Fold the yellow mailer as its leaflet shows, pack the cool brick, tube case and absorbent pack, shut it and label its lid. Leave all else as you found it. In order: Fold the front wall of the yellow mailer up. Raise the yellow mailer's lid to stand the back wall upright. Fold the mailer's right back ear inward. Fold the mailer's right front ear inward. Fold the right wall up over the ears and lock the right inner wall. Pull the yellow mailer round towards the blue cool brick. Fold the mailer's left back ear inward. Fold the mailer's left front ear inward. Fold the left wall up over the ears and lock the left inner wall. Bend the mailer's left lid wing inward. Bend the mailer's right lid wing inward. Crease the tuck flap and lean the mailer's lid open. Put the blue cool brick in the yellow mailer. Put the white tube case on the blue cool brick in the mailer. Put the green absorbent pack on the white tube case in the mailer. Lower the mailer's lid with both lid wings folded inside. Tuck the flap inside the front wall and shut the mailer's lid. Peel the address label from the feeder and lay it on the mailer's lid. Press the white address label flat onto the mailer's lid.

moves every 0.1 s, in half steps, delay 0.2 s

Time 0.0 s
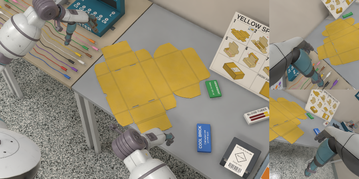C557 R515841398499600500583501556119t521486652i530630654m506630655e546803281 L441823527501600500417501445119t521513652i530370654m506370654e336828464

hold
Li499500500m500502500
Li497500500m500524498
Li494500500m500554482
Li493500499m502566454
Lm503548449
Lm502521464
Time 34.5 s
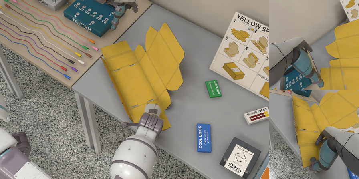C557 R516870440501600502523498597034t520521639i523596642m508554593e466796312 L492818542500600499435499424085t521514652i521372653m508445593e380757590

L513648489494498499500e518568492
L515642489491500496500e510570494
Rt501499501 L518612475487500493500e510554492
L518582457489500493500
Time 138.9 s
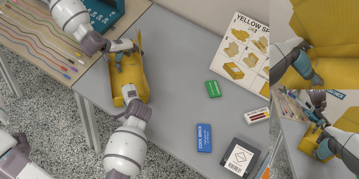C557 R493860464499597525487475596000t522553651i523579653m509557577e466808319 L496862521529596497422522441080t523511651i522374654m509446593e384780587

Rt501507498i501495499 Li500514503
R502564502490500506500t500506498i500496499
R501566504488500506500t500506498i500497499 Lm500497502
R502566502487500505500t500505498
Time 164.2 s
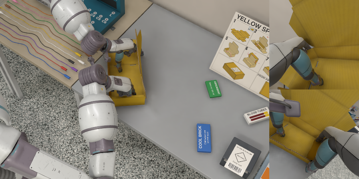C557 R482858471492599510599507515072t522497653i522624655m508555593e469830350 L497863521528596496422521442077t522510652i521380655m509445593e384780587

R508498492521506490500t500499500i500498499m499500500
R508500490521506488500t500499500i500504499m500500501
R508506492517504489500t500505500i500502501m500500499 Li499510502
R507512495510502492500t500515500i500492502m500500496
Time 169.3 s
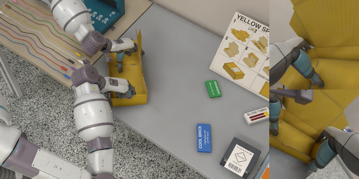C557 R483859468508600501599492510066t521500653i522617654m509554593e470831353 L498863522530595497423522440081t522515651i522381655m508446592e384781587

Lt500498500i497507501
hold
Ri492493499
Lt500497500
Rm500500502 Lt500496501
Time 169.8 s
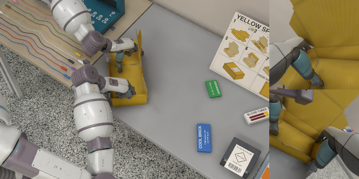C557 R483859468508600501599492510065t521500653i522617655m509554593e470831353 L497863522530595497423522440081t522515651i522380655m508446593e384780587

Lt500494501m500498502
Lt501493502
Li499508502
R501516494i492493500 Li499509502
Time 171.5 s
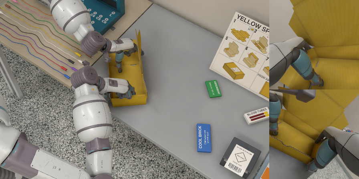C557 R484860468511599502599489510065t521500653i521614655m509555589e469832352 L497862521529596497423522440081t522513651i522378655m509446592e384780587

hold
Ri492499499
Ri492500499
Ri492500498m500499509
Rm499499510 Lm499498503
Ri492501498
Rm499499511 Li499510502
hold
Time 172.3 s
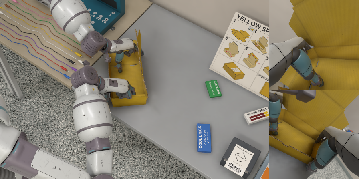C557 R483860468510599501599490510065t521500653i522615655m509554590e469832352 L497863521529596496423521440080t522513651i523378655m508446593e384780587

Ri491502499m500499511
Rm500499512
Ri491502498 Lm500498502
Rm499499512
Ri491503498 Li497510502m500497501
Rm499500513
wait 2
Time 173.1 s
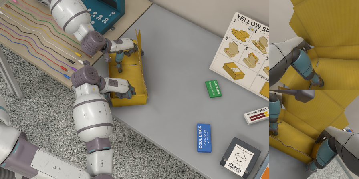C557 R483860468509600501599491510064t521500653i521615655m508553591e469832352 L497863521530595496423522440082t522513651i522376654m508445592e384781587

Ri491504497
Lm500498503
Rm500501513
Ri491505498
Li498512502m500498503
hold
Ri491505497
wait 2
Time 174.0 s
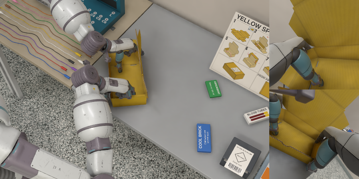C557 R483860468509600501599491510064t521500653i521615655m509553591e469831352 L497863521529596496423522440080t522513651i522378655m509446593e384780587

hold
Ri491505498m500502513 Lm500498502
Ri491506498
R501548494
R501536496499506504500
R498520498503504505500e495504493
R500508498505504505500i491505497
R500500500507506508500
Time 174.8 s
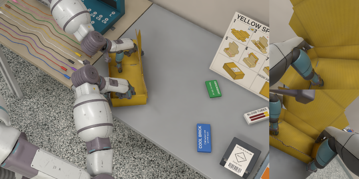C557 R483859468507600502599492511065t521500653i521617655m509553592e469831352 L497863521529596497423522440080t522513651i522378655m509446593e384781587

R502496500510506510500i493502498m499501510
R503492503511506513500
R506496501507506514500i495499499m499501505 Li499509502
R506500501505504513500i496498500m500501502
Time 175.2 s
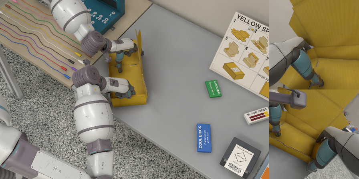C557 R482857469502600507599497511067t521500653i518620653m509553600e469831350 L497863521529596497423522440081t521513651i521379655m509446593e384781587

R506504501502504509500i497497500m500502500
Rm500500495 Lt501495501
R502506500i498497500m500499492
Ri498497500m500498493
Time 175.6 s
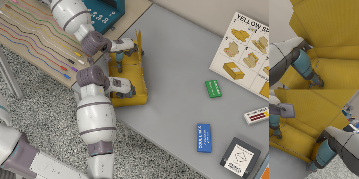C557 R482856469494599511599505509067t521500653i518619654m508554604e468832349 L497863521529595497423522440082t521514651i521377655m509446593e384780587

Ri499497500m500500494 Li500511502
Rm500501496
Ri500497501 Li500510502m499498501
hold
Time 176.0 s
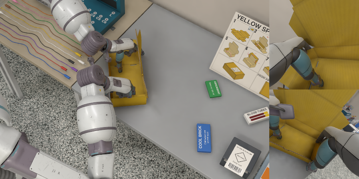C557 R482856469494599511599505509066t521500653i519618654m508553595e468832349 L497863521529596496423522440081t521514651i522379655m509446593e384780587

R504506501i501497501
R508506500i501497500
R510506500 Lm500498502
R512504501 Li498509502
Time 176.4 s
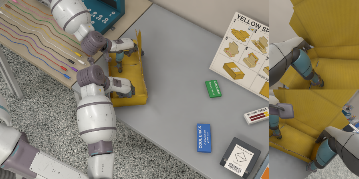C557 R482856469494599511599505509065t521500653i520616655m508554594e468832349 L497863521529596496423521440081t522514651i523379655m508445593e384780587

R512504503500500502500i500501500
R514504503i500502500 Li498510502
R512504503i500503500 Li498511502
R512504501
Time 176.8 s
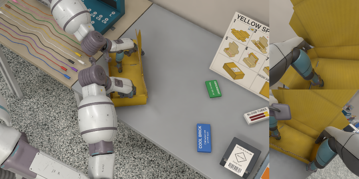C557 R484856469493599511599506509064t521500653i521613655m508554594e468831349 L497863521529595496423521440082t522514651i523377655m508445593e384781587

R512504503i500503500 Li498511502m500499502
R512504503 Li497510502
R510504502
hold
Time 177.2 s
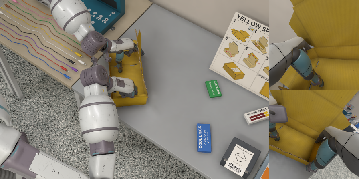C557 R485856469493599511599506509066t521499653i522616655m508554594e468831349 L497863521529595496423521440081t522513651i522378655m508446593e384781587

Rt500502500 Lm500498502
Ri499502499
hold
Rt500502500 Li499511502
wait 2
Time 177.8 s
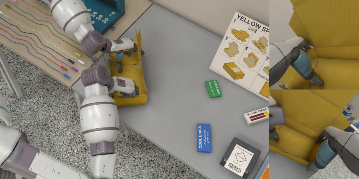C557 R486856469493599511599506509066t521499653i522616655m508554594e468831349 L497863521530595496423522440082t521513651i521376654m509446593e384781587

Lm499498502
hold
hold
Rt500502501
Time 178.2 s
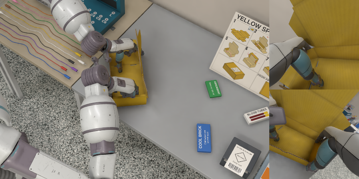C557 R486856469493599511599506509066t521499653i522616654m508554594e468831349 L497863521529596496423521440081t522513651i522378655m508446593e384780587

Ri499501500
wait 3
Lt500495500i498510501
hold
Rt500503500 Lt500494501i498509502
Li498511502
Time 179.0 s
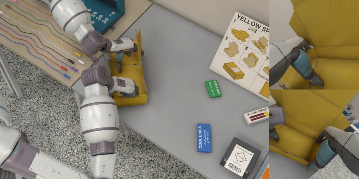C557 R486856469493599511599506509066t521499654i522616655m508554594e468831349 L497863521529596496423521440080t522513651i522380655m508445593e384780587

Li498511502
Ri499500499 Li498510502
Li498509502
Rt500501500
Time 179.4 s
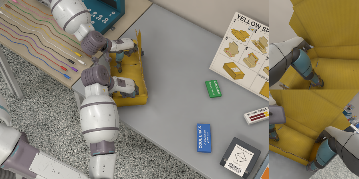C557 R486856469493599511599506509064t521501653i522616654m508554594e468831349 L497863521529596496423521440081t522513651i522378655m508446593e384780587

Li498511502m500499501
hold
Lt501495501
hold
Ri498501501
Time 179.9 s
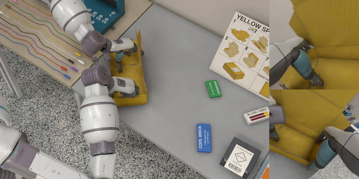C557 R486856469493599511599506509065t521500653i521616654m508554594e468831349 L497863521529596496423521440080t522513651i522378655m508446593e384780587

R502504500500502498500 Lt501495500m500498502
R498504498506502491500t500501500e494498480
R495508495511500486500
R495512495509500486500 Lt501495501
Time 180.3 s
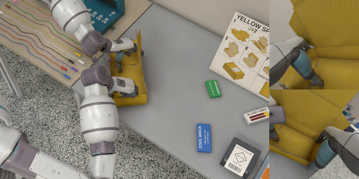C557 R486856469496599513600503509065t521501653i521617655m508554594e468831348 L497863521529596496423521440081t522514651i522378655m508446593e384780587

R495520495502502490500t500499500i499500499
R498520498493502494500 Lt502496501
R501518496488504497500i499497500
R503516497484506500500i498497500
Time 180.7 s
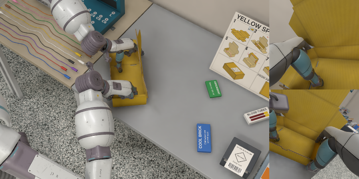C557 R485858469504599516599495510066t521500653i522618654m508554593e466832345 L497863521529596496423521440079t522512651i522378655m509446593e384780587

R505514497481506502500i498497500
R505514497481506502500i497497500
R503514497484506500500i496497500
Ri496497500m501501500
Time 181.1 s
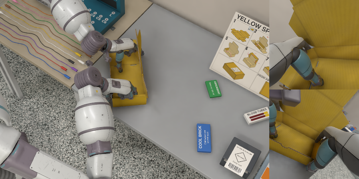C557 R485859468505600504599494509066t521500653i523617654m508554593e468832351 L497863521529596496423521440078t523511651i522378655m509446593e384780587

R503516497i495497500
R503520497
R503526497i494496500m500500502
R503530497 Lm500497502
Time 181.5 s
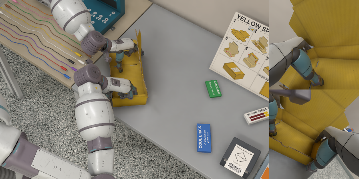C557 R485859468507600501599493509066t521500653i524617655m509555591e469832353 L497863521529596496423521440078t523511651i522379655m509446593e384780587

R503536497i493497500 Lt501498500i499510502
R501540496i493497499m499500504
R501544496e494510499 Lm500498503
R501548496496506507500i492498499 Lt502498501
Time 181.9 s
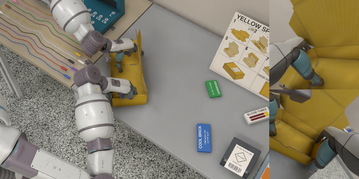C557 R485860468508600502599492509065t521500653i523616655m509555589e469832352 L497863521529596496423521440079t523511651i522378655m509445592e384780587

R501550496
Ri491498499m499500506
Li499510502
Rm499500507
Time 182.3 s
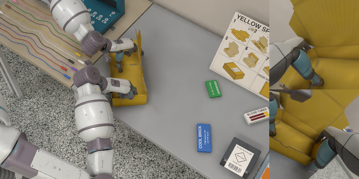C557 R485860468509600502599491509065t521500653i523615655m509555589e469831352 L497863521529596496423521440078t523510652i522378655m509446593e384780587

Ri490499499 Lt502499500
Rm499500508
Ri489499498m499500509 Li499510502
hold
Rm499500509 Lm499497503
Ri488499498m499500510 Lt502499500
hold
Ri487499498m499500511 Lt502499500
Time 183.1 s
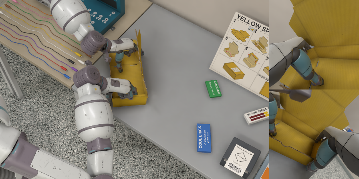C557 R485860468509600502599491509065t521500653i523615655m509554589e469831352 L497863521529596496423521440078t524510651i523378655m508445593e384780587

Lm500498502
Rm499500512
Ri487499498m499500512
Ri486499498m499501513 Li497510502
hold
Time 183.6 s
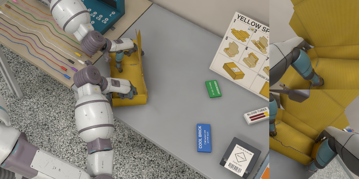C557 R485860468508600502599492510064t521500653i523616655m509553590e469831352 L497863521529596496423521440079t524511651i523377655m508445593e384781587

Li497511502
hold
Ri486500497
Rm498502513
hold
Ri485500497
Rm499503513 Li497511502
hold
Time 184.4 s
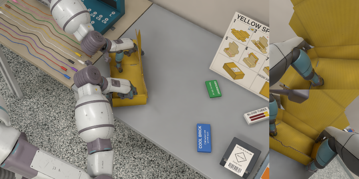C557 R485860468508600502599492510064t521500653i522616655m508553591e469831352 L497863521529596496423521440079t524511651i522377655m508446593e384781587

hold
Rm500503513
hold
hold
Ri485500497m500504513
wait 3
Ri485499497 Lm499498502
